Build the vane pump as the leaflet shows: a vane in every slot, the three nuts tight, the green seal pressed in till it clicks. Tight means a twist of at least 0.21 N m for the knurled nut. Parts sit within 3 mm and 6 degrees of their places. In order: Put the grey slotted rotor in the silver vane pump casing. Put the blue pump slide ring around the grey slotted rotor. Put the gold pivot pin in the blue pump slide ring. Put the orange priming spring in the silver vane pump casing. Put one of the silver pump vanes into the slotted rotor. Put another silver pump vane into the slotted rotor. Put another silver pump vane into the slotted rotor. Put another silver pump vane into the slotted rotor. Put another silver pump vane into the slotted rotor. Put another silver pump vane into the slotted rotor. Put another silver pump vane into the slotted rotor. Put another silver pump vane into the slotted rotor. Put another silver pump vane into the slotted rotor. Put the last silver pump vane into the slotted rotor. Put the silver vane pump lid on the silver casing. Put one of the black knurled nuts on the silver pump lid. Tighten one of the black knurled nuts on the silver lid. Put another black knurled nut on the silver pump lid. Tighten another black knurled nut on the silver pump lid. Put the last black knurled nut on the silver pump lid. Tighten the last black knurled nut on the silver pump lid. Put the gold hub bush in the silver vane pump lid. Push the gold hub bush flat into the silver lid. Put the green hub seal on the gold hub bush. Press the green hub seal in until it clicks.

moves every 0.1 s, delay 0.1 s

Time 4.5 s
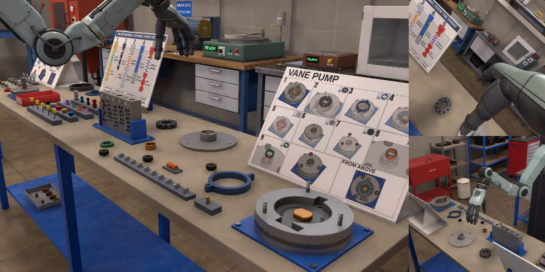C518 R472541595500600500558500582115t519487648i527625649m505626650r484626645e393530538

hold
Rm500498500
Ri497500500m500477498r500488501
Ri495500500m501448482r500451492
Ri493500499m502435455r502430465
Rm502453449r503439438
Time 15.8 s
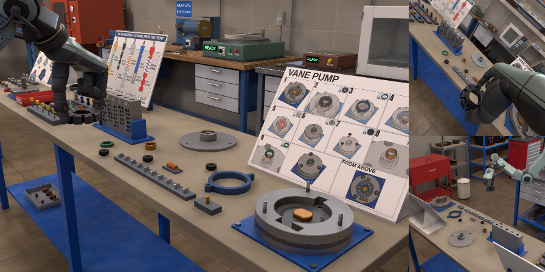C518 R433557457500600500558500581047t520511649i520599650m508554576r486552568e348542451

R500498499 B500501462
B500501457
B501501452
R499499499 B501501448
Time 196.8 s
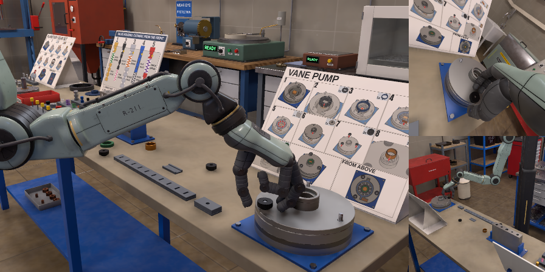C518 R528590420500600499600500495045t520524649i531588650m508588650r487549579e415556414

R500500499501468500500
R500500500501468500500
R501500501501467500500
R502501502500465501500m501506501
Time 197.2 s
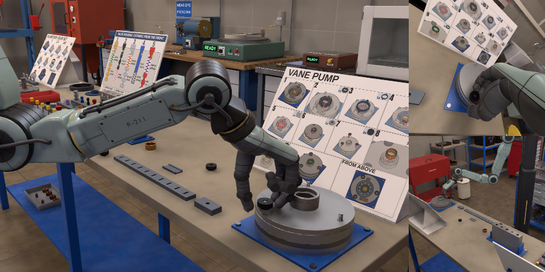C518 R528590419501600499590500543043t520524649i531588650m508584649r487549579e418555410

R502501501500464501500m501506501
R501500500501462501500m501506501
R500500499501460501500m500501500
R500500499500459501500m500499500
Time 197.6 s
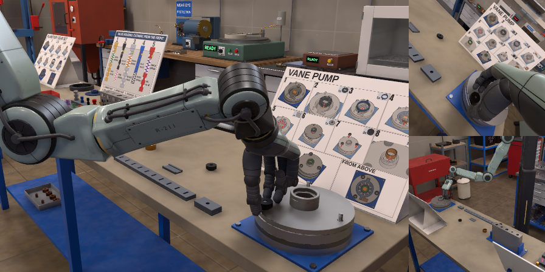C518 R528590420501600499553500585046t520524649i531588650m509590650r487549579e430550406

R500500500500458502500
R500500501500457502500
R499500504500464501500
R498500511500482501500
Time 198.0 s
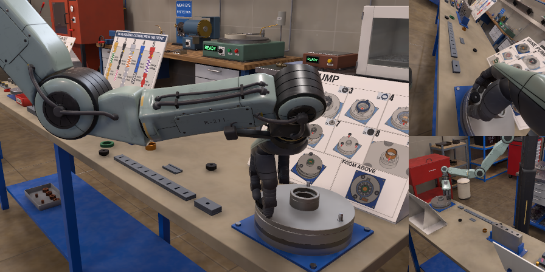C518 R528590420501600500492500600045t520524649i531588650m509589650r487549579e449539403

R497500514500495501500m499500500
R497500509
R499500504t500502500i500501500
Rt501508499i500499500m500498499
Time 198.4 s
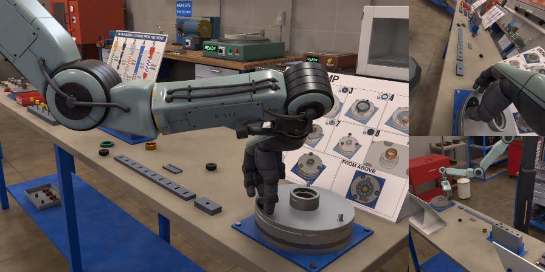C518 R527590424501600500482501598050t519519649i531588650m508588650r487549579e452536405

Rt501513499i500496500m500496499r500500497
R496500502t501518497i499494499m500494498r500500496
R487500503t501519497i499494499m500495499
R482501509t501505500i500503500m500504501r500499503
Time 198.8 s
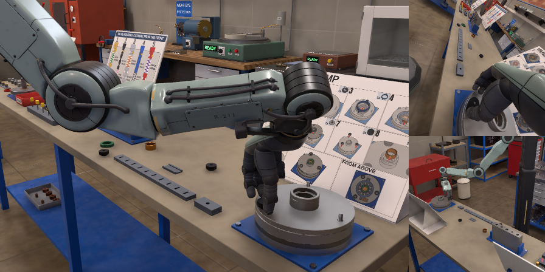C518 R527590424501600499482501598045t517520649i530584649m508583648r487549576e452536405

R485500519t502505500i501505501
R496500526
R509500525t499504500
R518500516t498502500
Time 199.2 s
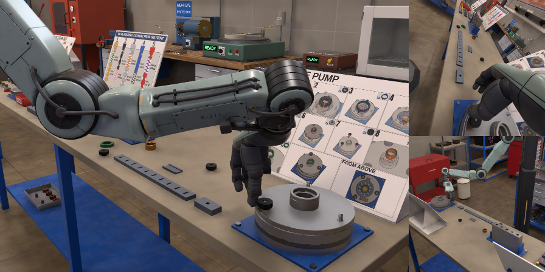C518 R522591432501600500482501598044t521524649i531588650m508588650r487548580e447540408

R523500501t498500500
R520500488
R513500480t498497500
R503501477t499495500
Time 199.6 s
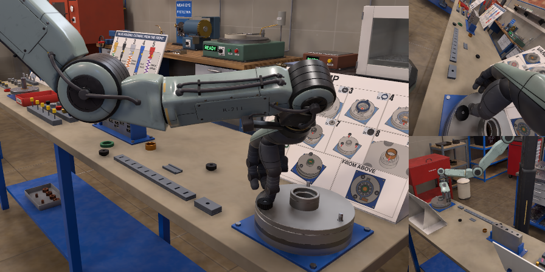C518 R531590432500600500482500598039t519530648i531588650m508588650r487548580e455533408

R490501479t501492501
R484500485t503493501
R487500492t509493501
Rt511498501
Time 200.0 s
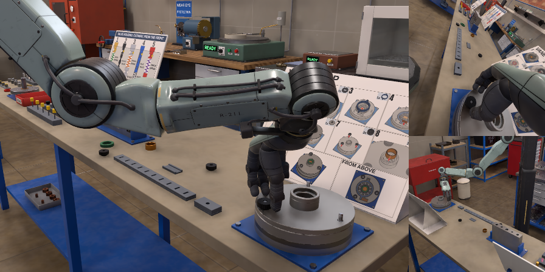C518 R529590424501600500482500598048t513521648i531588650m508588650r487548580e454535405

Rt508502500
Rt506504500
R500500498t501502500i500497500m500498500
R501500490t498502500i500495500m500496500
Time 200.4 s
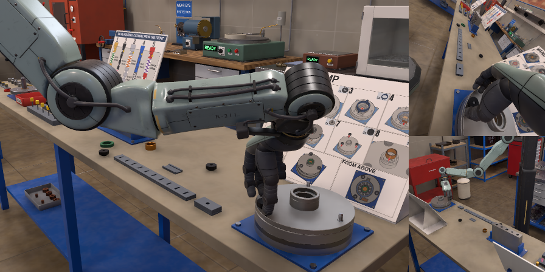C518 R528591424500600500482500598051t522518649i531588650m508588650r487548580e453536405

R502499486i500495500m500496500
Ri500495500m500496500
R501500498i500495500m501496500
Ri500495500m501496500
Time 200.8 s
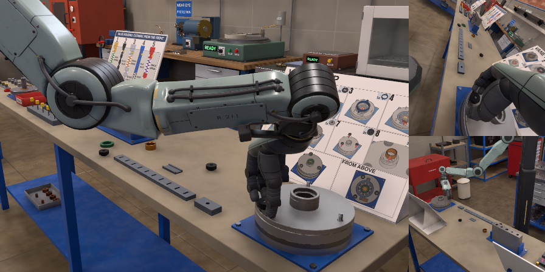C518 R528590420500600500482500598044t520520649i531581650m508584650r487548580e453535403

Ri500495500m500496500
Ri500495500m500495500
Ri500495500m500495500
Ri500497500m500495500
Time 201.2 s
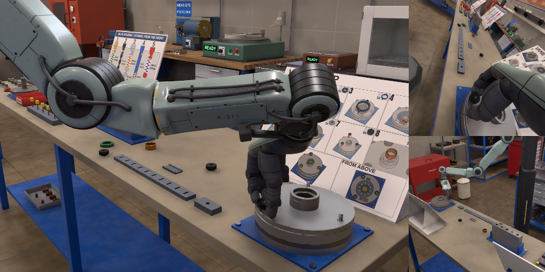C518 R528590420500600500482500598038t520520649i531576650m508578650r487548580e454534403

R500500500500507500500t500504500m500499500
R500500500500523500500t500513498i499495498m500497498r500501499
R500500499500536500500t501522496i498491497m499493497r500500497
R500500499500541500500t502528493i497487495m499488495r500500496
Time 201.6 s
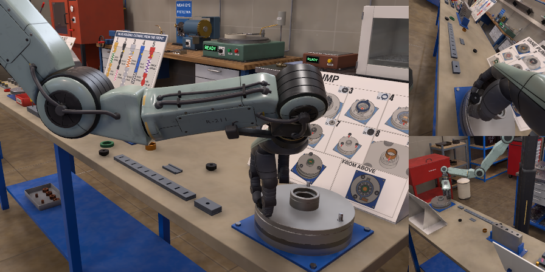C518 R528590420500600500506500600028t520527648i531573650m508576649r487548579e449538403

R501500499500542499500
R502500499500540499500t503521494i498485496m499485495r500500496
R502499498500537499500i498486496
R502499497500534499500t505521494r500500497
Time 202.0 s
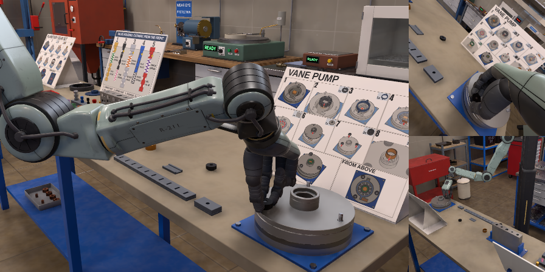C518 R528590421499600500562501578019t517534647i531570649m508575650r487548574e432549405

R502500497499531499500t507521494r500501497
R502500496499531499500i498490496m500484493r500501497
R502500495499532499500
R501500495499531500500m499483493r500501497
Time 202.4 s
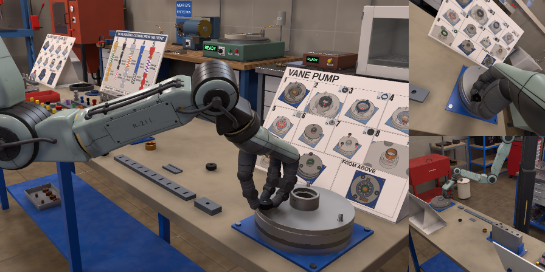C518 R528590421500600501591500541018t517534647i531568649m509577650r487549571e421554409

R501500495499531500500t508524493i497488496m498479492
R501500495499532500500
R501500494499532500500m499477491r500502499
R500500492499532500500
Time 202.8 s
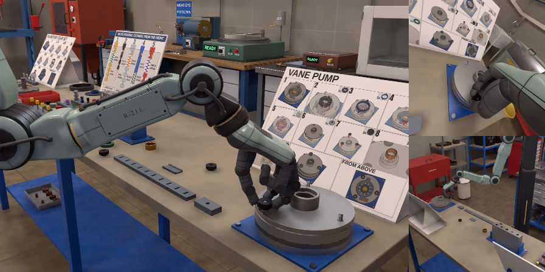C518 R528590422500600501600500496014t521537647i531563648m509577651r487550568e416556413

R499500491499529500500t499520493i497491497m498480492
R498500491499518500500
R496501490498507501500
hold
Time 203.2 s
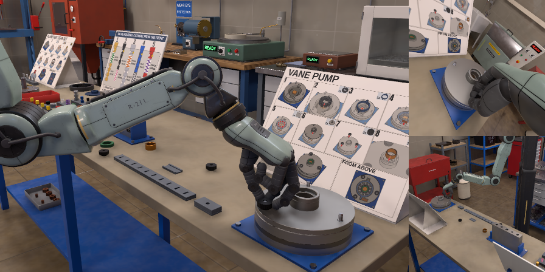C518 R530590423501600501594499465007t525542646i529559648m510576651r487552567e416555416

R495500490
R499499498500500500500
hold
Rt498518494i499493498m498478492
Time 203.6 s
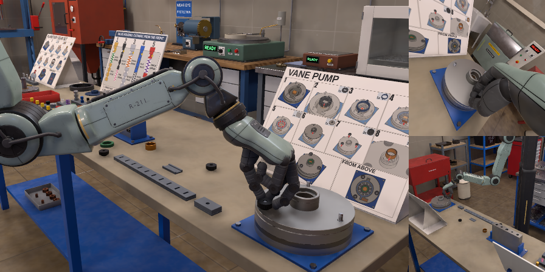C518 R530590423502600501594499465004t525543646i529557647m509575651r487552567e416555416

hold
R497500496
R499500499500500500500t498521493i498492497m497477491
hold
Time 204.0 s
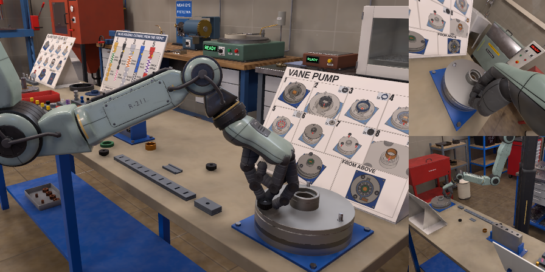C518 R530590423502600501594498465004t525542647i529557648m510575653r487552567e416555416

Rt498523492i498492497
R498501499
Rm499477489
R499500500500500500500t498521491
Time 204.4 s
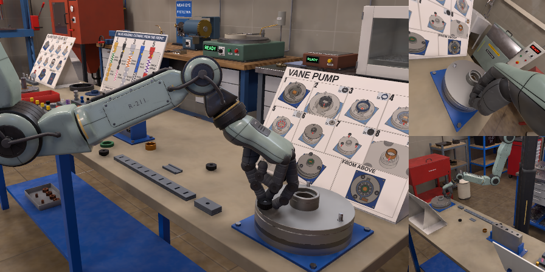C518 R530590423503600501594498465003t524543647i529556648m508574653r487552567e416555416

Rt498521491m498475489
hold
Rm496478490
R496501499t498518492
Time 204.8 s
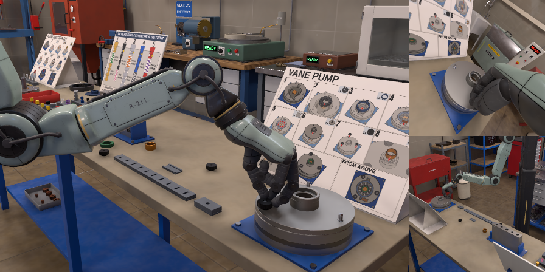C518 R531589423504600502594497466000t524545646i529558649m509570653r487552567e417555416

hold
Ri499492496
Rt498516492m501481490
R495501498t498510494i500498498m501484492r500499501
Rt496494500i501512502m501502498r500498506
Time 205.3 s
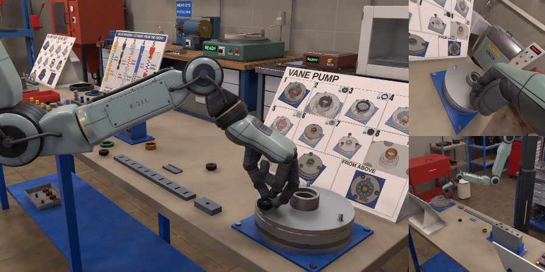C518 R531589424504600502594497466000t523546645i530558649m508569653r487552568e417555416

Rt495480502i502527503m499508497r500497508
Rt494474504i502529503m500515498r500499506
Rt494474504i500517500m500516498r500499507
Rt498489502i499508499
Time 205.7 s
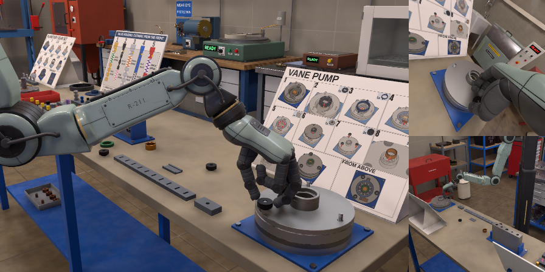C518 R530589423503600502594498465036t519527647i532584651m508581650r487549575e416555416

R501501501t500499500m500504499
R501500501t501504500m500499500
R498496496499501503500t501504500i500504500
R495489491498502504500
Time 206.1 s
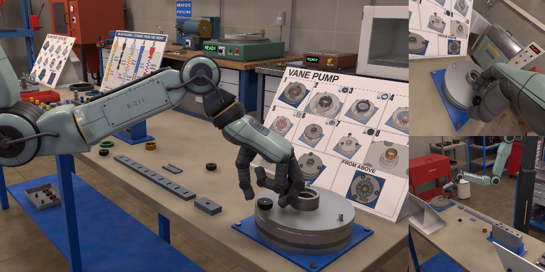C518 R530589423503600501594498465045t518522648i531587650m508587649r487548580e416555416

R489482498499499502500
R482478513500494500500t501501500i500499500
R473481527500490500500
R466487536500488501500i500498500
